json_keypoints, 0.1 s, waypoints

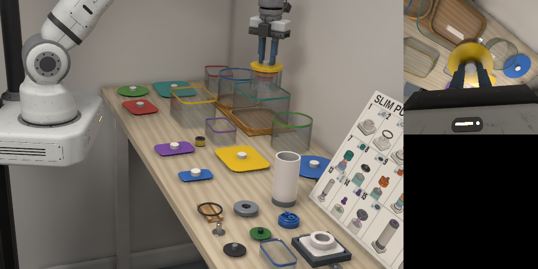R 648 221 236, 0 0 -100, 86 -50 0, 24. Base. Camera 491 -1417 671, -1 92 -38, 100 3 4
{"arm": {"points": [647.5, 221.1, 355.6, 628.4, 232.0, 235.5, 666.8, 209.7, 235.6]}, "base": [0.0, 0.0, 0.000]}

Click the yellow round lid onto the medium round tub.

{"arm": {"points": [653.2, 214.0, 353.3, 644.6, 218.9, 233.3, 661.9, 208.8, 233.3]}, "base": [0.1, 0.0, 0.000]}
